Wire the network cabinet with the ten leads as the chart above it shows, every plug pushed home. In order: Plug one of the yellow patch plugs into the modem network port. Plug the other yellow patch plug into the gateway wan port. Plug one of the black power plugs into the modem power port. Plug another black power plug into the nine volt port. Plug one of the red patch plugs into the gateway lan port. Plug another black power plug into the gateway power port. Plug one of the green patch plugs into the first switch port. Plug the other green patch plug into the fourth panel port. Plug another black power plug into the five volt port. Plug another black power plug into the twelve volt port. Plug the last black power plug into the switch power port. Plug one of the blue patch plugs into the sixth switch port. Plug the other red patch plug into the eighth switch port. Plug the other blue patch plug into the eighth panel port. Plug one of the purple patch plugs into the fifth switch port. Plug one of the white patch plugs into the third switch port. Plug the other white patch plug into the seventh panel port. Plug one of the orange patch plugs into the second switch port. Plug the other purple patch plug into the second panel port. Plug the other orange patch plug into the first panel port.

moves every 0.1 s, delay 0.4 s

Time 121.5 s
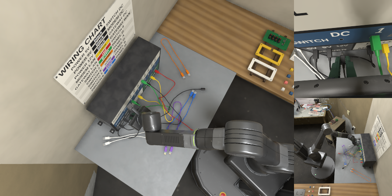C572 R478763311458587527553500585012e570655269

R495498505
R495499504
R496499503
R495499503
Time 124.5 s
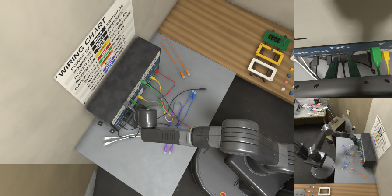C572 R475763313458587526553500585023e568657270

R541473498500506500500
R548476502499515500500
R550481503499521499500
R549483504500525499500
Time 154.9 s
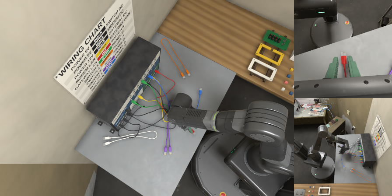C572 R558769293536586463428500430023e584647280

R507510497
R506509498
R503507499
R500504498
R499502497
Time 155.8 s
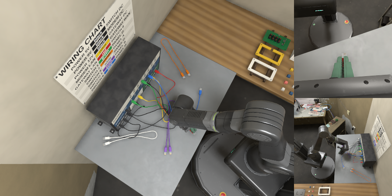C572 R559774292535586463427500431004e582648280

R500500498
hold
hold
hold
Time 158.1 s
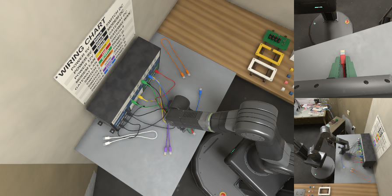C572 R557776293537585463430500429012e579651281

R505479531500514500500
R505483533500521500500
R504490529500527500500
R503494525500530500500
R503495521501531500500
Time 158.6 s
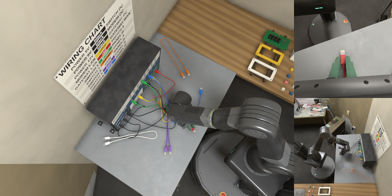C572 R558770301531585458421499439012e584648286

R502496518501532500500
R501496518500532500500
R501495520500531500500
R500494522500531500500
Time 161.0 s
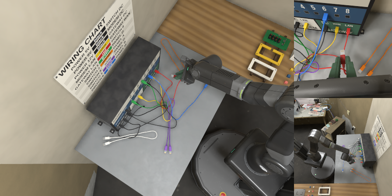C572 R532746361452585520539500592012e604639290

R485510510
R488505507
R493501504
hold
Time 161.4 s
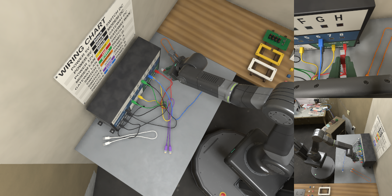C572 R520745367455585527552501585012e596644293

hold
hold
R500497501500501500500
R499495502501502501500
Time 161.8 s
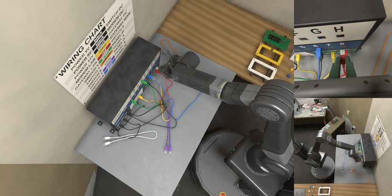C572 R516747370454585527552501585012e593646295

R498496502
R498498501500501500500
R496499502
R495499503
R494499504
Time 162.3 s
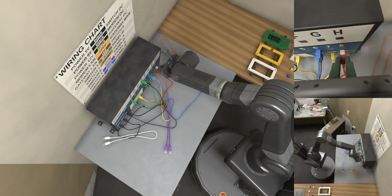C572 R515746370454584529554500584012e593646295

R493499504
R492499505
R492499505
R492500505
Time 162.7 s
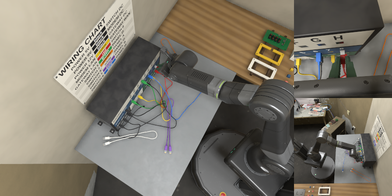C572 R513746371455585528554501584012e591647296

R493500505
R494500504
hold
R498500502
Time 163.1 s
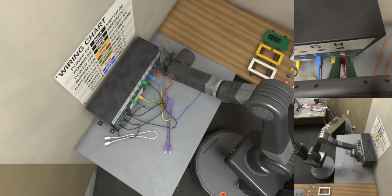C572 R511746373456585528554501584012e590649297

R501500499
R502500499
hold
hold
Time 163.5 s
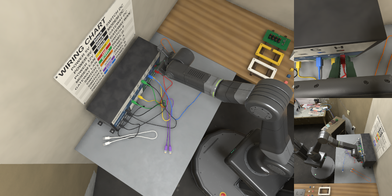C572 R511746373456586527554501584012e590649297

R501499499500500500511
hold
hold
hold
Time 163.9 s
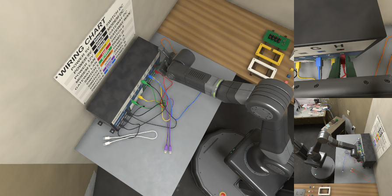C572 R511746373455584528554501584012e590648297

R504495498
R508488496
R519484493500501500500
R533484490500504500500
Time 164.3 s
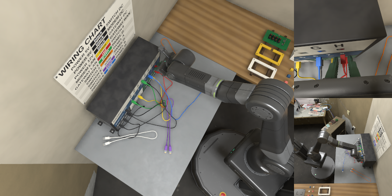C572 R511746373455585528554501584023e590648296

R542490489500511500500
R545498490500520500500
R539504492500523500500
R528504495500520500500
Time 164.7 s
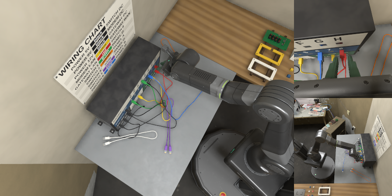C572 R519741370456585530556501583023e597643292

R521504496500517499500
R519503496500516500500
R522504496500520500500
R527506495499526500500
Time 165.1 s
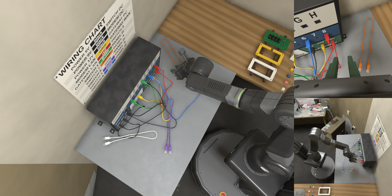C572 R535741366466585541578501563023e604638286

R531509494499530500500
R532510494500532500500
R531511495500532500500
R531512495500532500500
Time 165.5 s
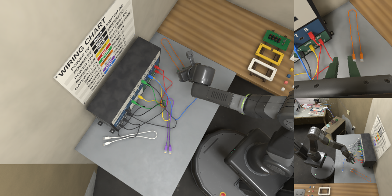C572 R546744364483585549595501532023e605637284

R532514494499532500500
R533517493499532500500
R535519493500530500500
R537520493500527500500
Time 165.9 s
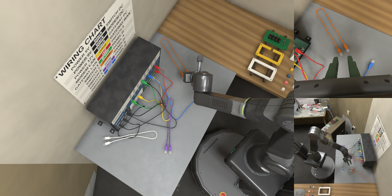C572 R558749362504585552600501491023e603637284

R535522493499520500500
R530525495499511500500
R521526496
R511523497
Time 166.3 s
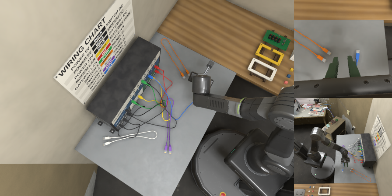C572 R573757359526586545586501449023e600640288

R504515498
R501507499
R500501500500500500500
hold
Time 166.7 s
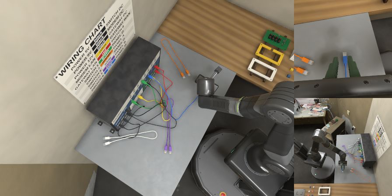C572 R582767358530586541580500441023e598643293

hold
R501506499
R501514499500501500500
R501517499
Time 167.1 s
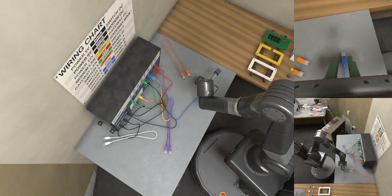C572 R582769358530586541580500441023e596644294

R501515499
R502509499
hold
hold
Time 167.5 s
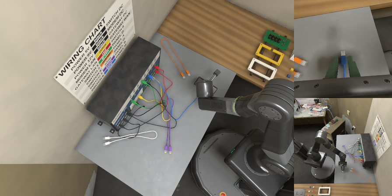C572 R582775358531586541580500440023e594646296

R500499500500500500477
hold
hold
R501500499
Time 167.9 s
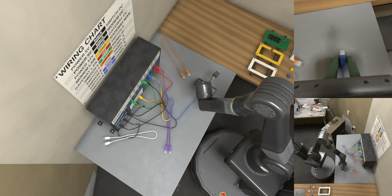C572 R582777357531586541580500440023e592648298

hold
hold
hold
hold
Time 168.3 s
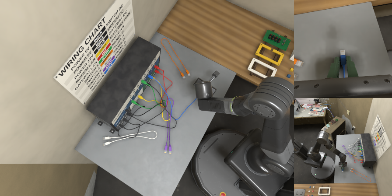C572 R582777358531586541580500440012e592648298

R501490499
R499479500
R490466501
R480459502500499500500
R470461503500490500500
R464468504501479500500
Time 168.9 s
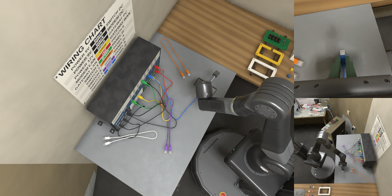C572 R581771358531586541580500440012e595646296

R464474504501472500500
R466477504500469500500
R470478504500468500500
R473480503500468501500
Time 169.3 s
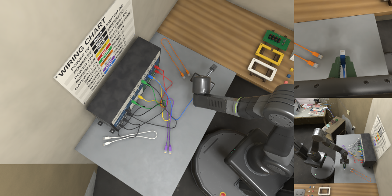C572 R570757359524586545588500453012e599640288

R474480503500468501500
R474481503500468501500
R473481503501468500500
R474482502501469500500
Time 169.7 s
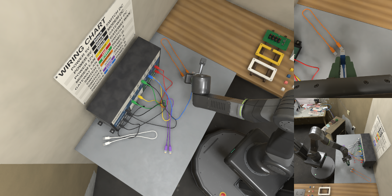C572 R555747361498586551600500504012e604637283

R478484502500474500500
R483487502500480500500
R486489501500483500500
R485488502500483500500
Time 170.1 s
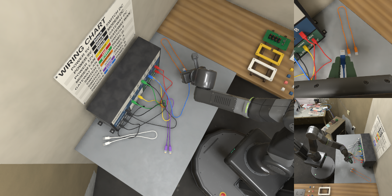C572 R544740362478585547590500543012e608635282

R478483503500480500500
R471479503500477500500
R469480503500481500500
R471486504500488500500
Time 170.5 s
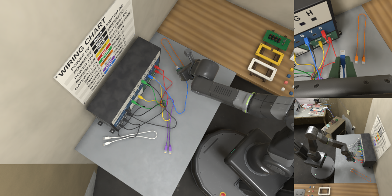C572 R537735363465585539575500567012e609635283

R475498507500494501500
R479508509
R483509510
R487505508500500500500
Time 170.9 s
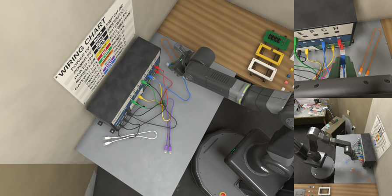C572 R523727366456586528554500584012e605637286

R494502504
hold
hold
hold
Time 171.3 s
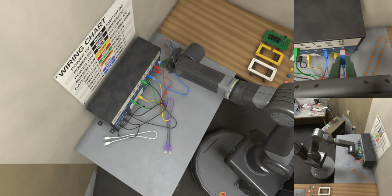C572 R516731370456585527553501585012e599641291

hold
R497499501501500500500
R494499503502499501500
R494499504
R495499504
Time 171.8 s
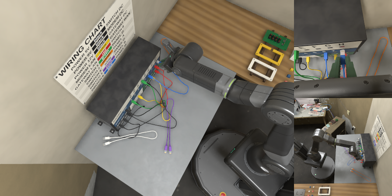C572 R516731370456585527553500585012e598642291

R494499504
R492499504
R492499505
R493499504
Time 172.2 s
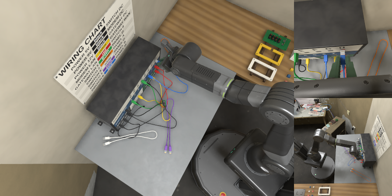C572 R513731371455585528552499585012e596643292

R492499505
R492499505
R494499504
hold
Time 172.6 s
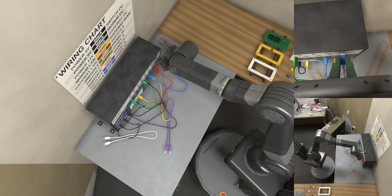C572 R512731372456585527552500585012e595645293

R497499501
R501499499
hold
R501499499
